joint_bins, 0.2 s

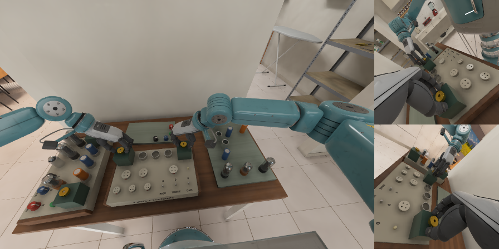R joints 82 35 -86 113 67 -55 16, 436 -26 130, 0 -1 -100, 43 90 -1, 34, tips 15 22 125, 21 70 126, 4 72 125. L joints 78 60 -78 104 109 -65 -55, 437 219 131, 0 1 -100, 1 100 1, 32, tips 15 -23 125, 21 -71 125, 4 -70 125. Torso joints 315. Base. Head -6 47. Camera 145 -9 551, 68 -7 -73, -11 -99 0

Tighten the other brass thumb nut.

134 121 126 98 199 127 19 89 128 128 128 128 128 128 127 127 128 127 145 123 158 84 163 215 88 128 128 128 128 128 128 128 128 128 128 128 128 128 128 128
